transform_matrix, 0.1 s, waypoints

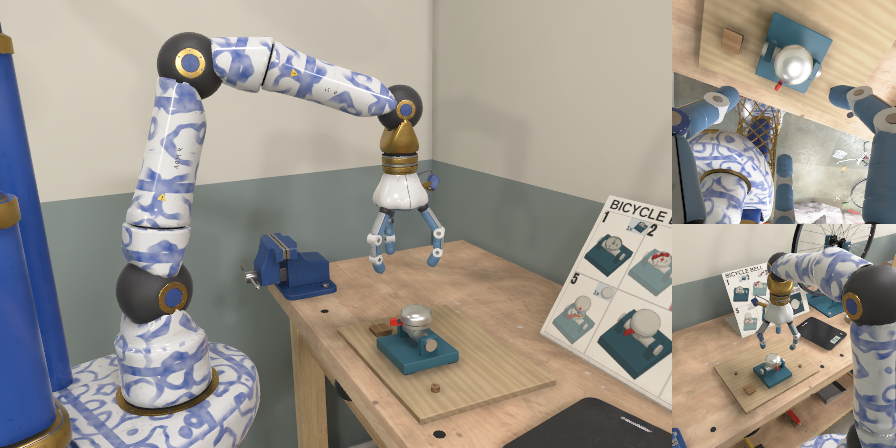R 414 -197 207, 0 0 -100, -52 -85 0, 90, tips 0 -53 147, 46 26 147, -46 27 147. Base. Camera -309 -766 527, 68 68 -27, 70 -71 -4
matrix: 0.851 -0.525 0.002 0.414 -0.525 -0.851 0.004 -0.197 0.000 -0.005 -1.000 0.207; gripper: 0.090; thumb: 0.000 -0.053 0.147; index: 0.046 0.026 0.147; middle: -0.046 0.027 0.147
base: 0.000 0.000 0.000

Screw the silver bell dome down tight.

done
